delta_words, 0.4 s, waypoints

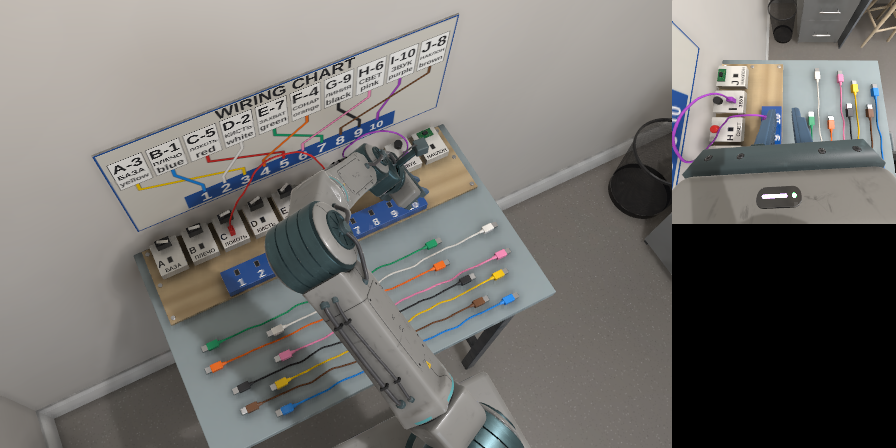R 179 1197 660, 54 80 28, 51 -5 -86, 22. Base. Camera 1358, 1 90 43, 100 -1 0

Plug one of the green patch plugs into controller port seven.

R right 14 down 3 near 28 tipnear 21 ccw 22 tipright 11 B500500500
